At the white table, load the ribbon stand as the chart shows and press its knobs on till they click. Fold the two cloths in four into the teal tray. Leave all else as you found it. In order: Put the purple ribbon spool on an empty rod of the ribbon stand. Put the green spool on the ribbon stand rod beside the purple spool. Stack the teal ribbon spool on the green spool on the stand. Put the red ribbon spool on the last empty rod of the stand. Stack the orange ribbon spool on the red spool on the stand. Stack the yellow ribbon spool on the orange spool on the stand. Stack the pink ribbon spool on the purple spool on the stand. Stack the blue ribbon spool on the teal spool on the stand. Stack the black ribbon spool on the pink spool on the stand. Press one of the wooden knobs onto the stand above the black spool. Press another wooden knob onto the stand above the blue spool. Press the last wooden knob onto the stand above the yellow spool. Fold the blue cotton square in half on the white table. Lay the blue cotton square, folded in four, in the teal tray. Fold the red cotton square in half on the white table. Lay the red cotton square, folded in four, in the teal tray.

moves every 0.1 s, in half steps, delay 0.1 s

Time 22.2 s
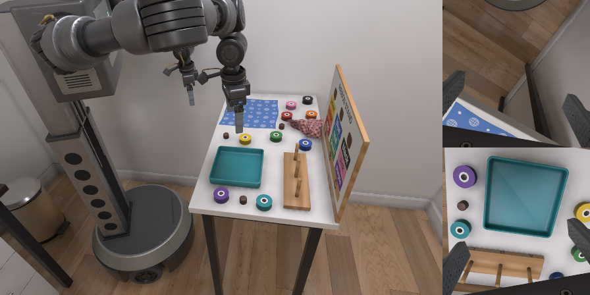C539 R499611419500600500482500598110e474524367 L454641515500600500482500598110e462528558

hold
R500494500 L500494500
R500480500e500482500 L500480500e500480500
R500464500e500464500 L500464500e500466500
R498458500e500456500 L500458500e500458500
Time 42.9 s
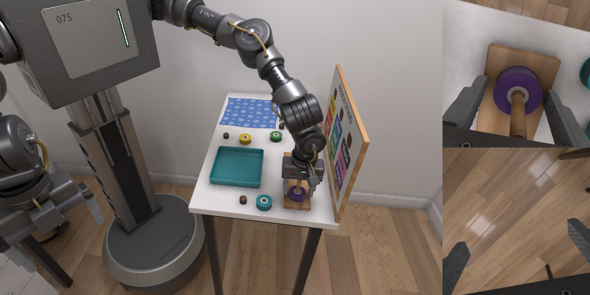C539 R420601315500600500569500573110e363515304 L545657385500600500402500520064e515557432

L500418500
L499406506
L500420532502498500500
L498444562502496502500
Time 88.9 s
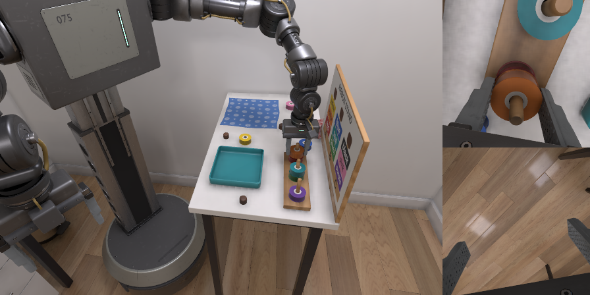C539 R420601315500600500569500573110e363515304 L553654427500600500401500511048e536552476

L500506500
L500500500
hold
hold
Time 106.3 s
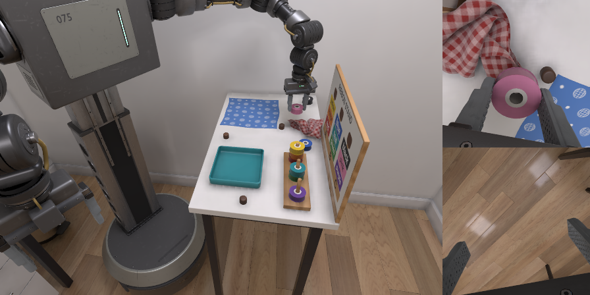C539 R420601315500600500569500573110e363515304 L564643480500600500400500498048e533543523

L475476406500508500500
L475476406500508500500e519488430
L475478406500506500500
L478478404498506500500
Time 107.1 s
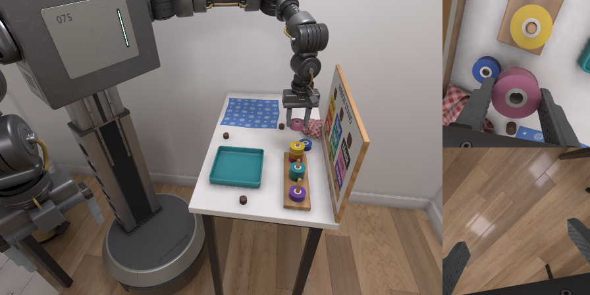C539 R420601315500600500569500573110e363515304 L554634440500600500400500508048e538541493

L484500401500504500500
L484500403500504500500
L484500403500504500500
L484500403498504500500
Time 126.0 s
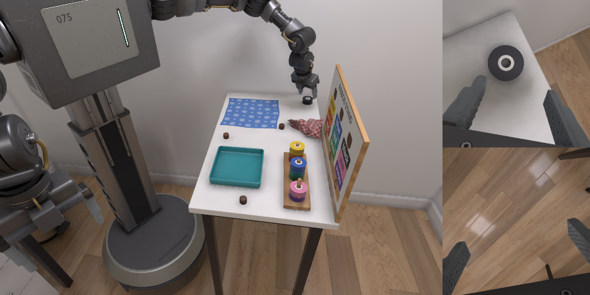C539 R420601315500600500569500573110e363515304 L589651528534589529566500425065e527549534

L517544538
L508544513
L502538502e507520479
L498526498e506512483
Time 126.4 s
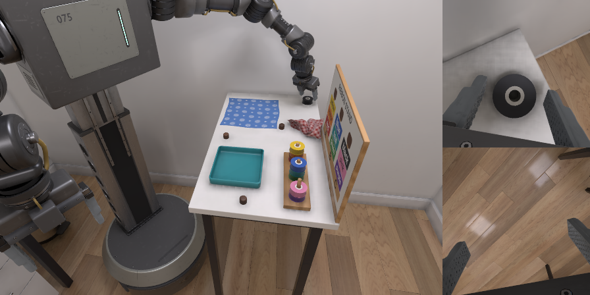C539 R420601315500600500569500573110e363515304 L593659535534589529565500424065e527554532

L498518500
L498514500
L500510500
L500504500
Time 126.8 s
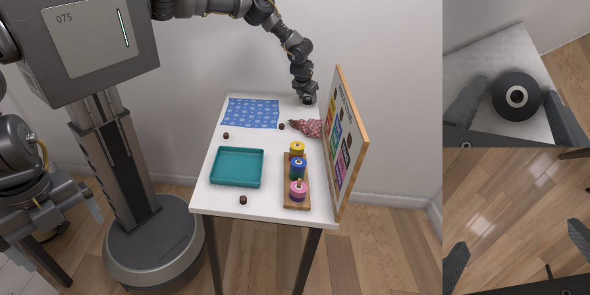C539 R420601315500600500569500573110e363515304 L592663535534589529565500424065e528556529

hold
hold
L500500500500500500494
hold
hold
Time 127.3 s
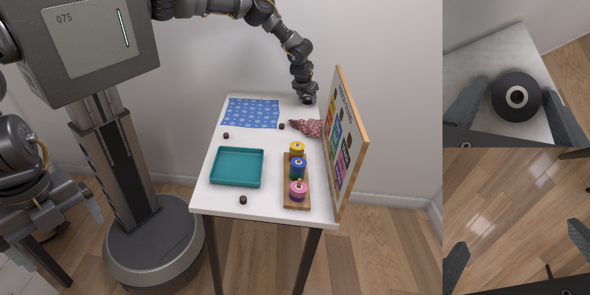C539 R420601315500600500569500573110e363515304 L592664535534589529565500424059e528557529

L500500500500500500494
hold
L500498500500500500494
hold
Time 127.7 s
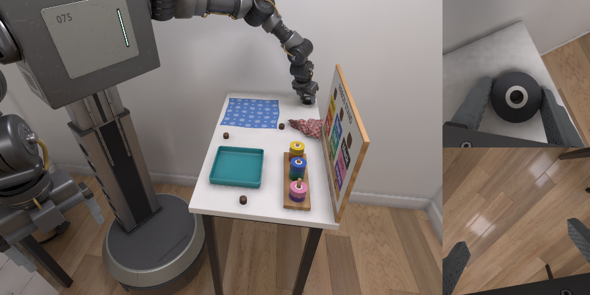C539 R420601315500600500569500573110e363515304 L593664535534589529565500424050e528557529

L500498500500500498494
hold
L498500500500500500500
hold
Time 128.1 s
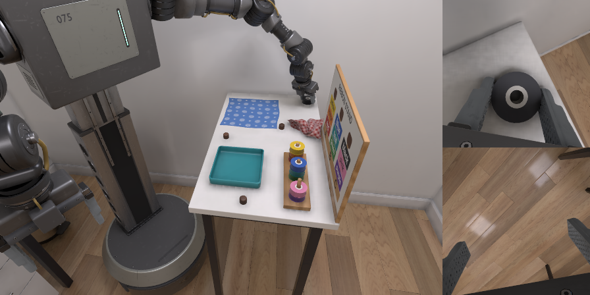C539 R420601315500600500569500573110e363515304 L593663535535589529565500424049e528557529

hold
L500486500
L500470500
L498452498
L496444487
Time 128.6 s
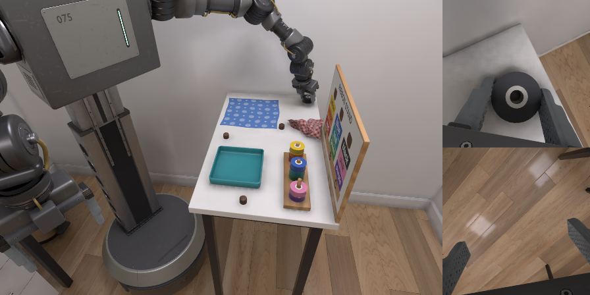C539 R420601315500600500569500573110e363515304 L593661535534589529565500424049e528555531

L483452460500502500500
L471466428502504500500
L463476409502508502500
L461482406500510502500
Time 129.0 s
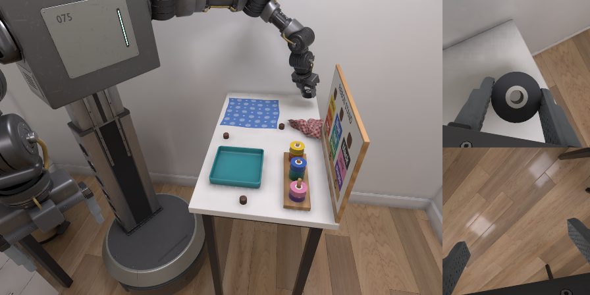C539 R420601315500600500569500573110e363515304 L589651527535589529564500423049e527549535

L459484406500514500500
L459484408500518500500e513492475
L459484408500520500500
L459486406500520502500
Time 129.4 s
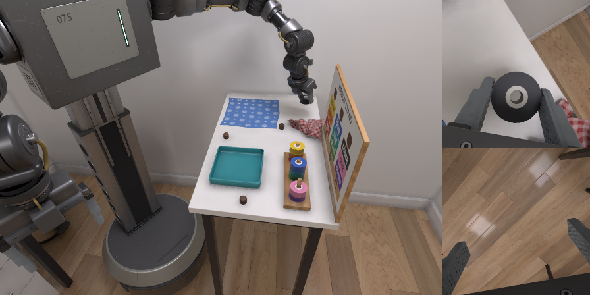C539 R420601315500600500569500573110e363515304 L581647507538589526556500417049e529548531

L459486406500522502500
L459484406500522500500
L461480406500524500500
L466478405500526500500e519492448
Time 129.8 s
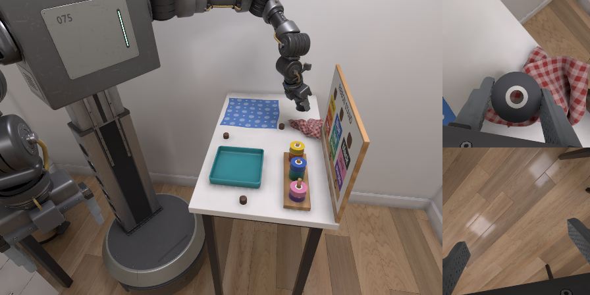C539 R420601315500600500569500573110e363515304 L572644488541589519542500409049e532548524

L468476403500526500500
L468474403500528500500
L466474403500528502500
L466476405500528502500
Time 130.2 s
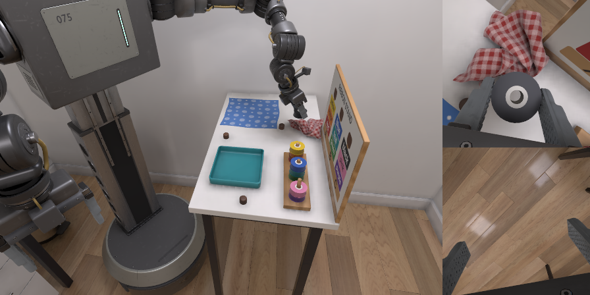C539 R420601315500600500569500573110e363515304 L565639467544589511524500403049e535546512

L468476403500528500500e513476425
L470478403500526500500e510472419
L474484400500522500500e506484416
L478494401500520500500e502498420
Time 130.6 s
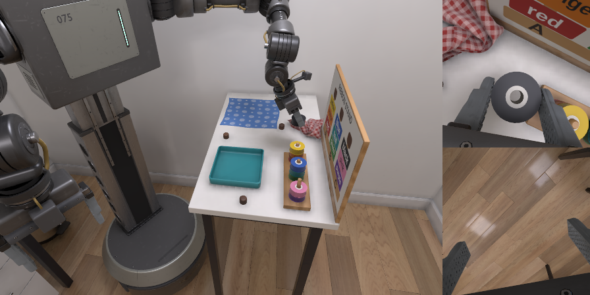C539 R420601315500600500569500573110e363515304 L558634447545589502504500400049e538542497

L482498399500518500500
L482500401500516500500
L482500399498516500500
L483500397498518500500
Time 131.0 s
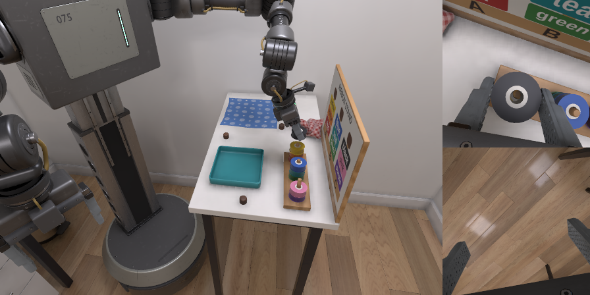C539 R420601315500600500569500573110e363515304 L554633426545589497491501400049e538543479

L483498397500518500500
L482500399500518500500
L480500399498516500500e475500422
L482500401498516500500
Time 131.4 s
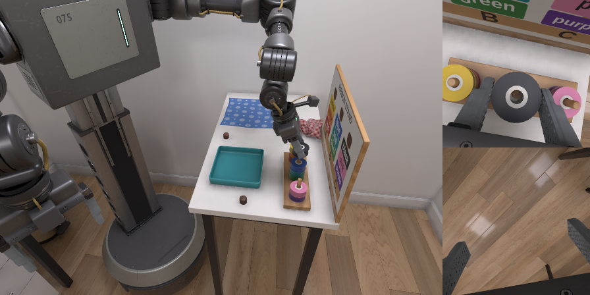C539 R420601315500600500569500573110e363515304 L550633404544589491478501402049e534544463

L484506415500514500500
L488514436500512500500
L494524465
L500528488e495528495
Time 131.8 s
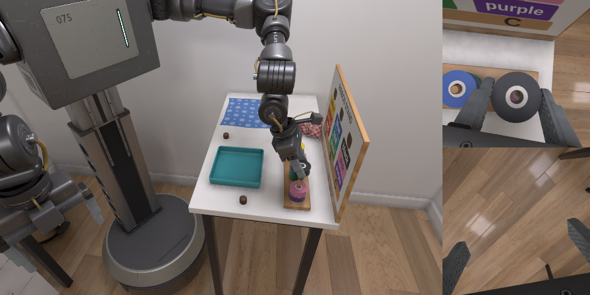C539 R420601315500600500569500573110e363515304 L546635386542589486468501405049e528545449

L500518500
hold
hold
hold
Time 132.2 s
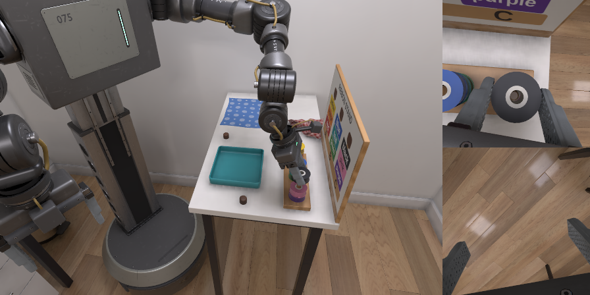C539 R420601315500600500569500573110e363515304 L546639384542589485467500405049e527549448

L500500500
L500504502
L500510504
L500512502498502498500
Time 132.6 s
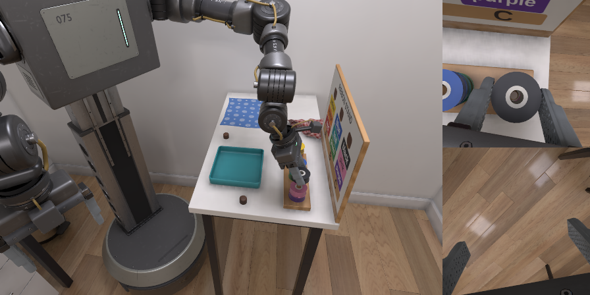C539 R420601315500600500569500573110e363515304 L546639384542589486467500405049e527549448

L500512500
L498510500500500500500
L500512500
L500512500
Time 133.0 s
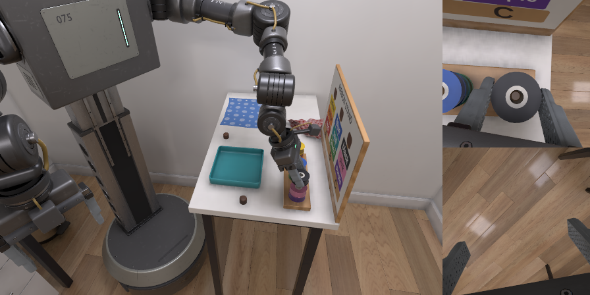C539 R420601315500600500569500573110e363515304 L546641385543589485467500406049e527551448

L500512502
L500510500
L500510500
L500510500
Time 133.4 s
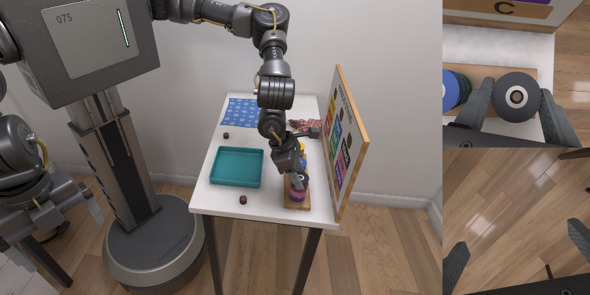C539 R420601315500600500569500573110e363515304 L546644385543589485467500406049e527553448

L500512500
L500512500
L500512500
L500510500
